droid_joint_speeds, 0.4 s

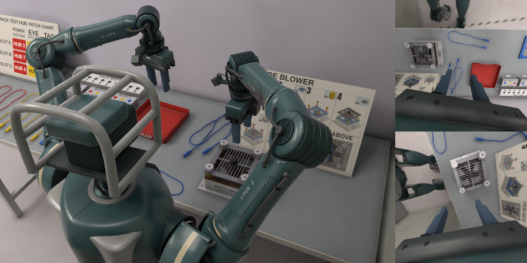R joints 146 19 -124 94 -38 82 -45, 411 -79 300, 0 0 -100, 99 16 0, 64. L joints 147 41 -117 95 -48 100 -132, 397 209 355, 1 -1 -100, 0 100 -1, 42. Torso joints 366. Base. Camera -224 -486 968, 56 50 -66, 62 -78 -7

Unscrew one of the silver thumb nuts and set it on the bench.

[-0.08, 0.01, -0.06, 0.14, -0.09, -0.18, 1.84, 0.62, 0.00, 0.00, 0.00, 0.00, 0.00, 0.00, 0.00, 0.61, 0.001, 0.000, 0.000, 0.000]
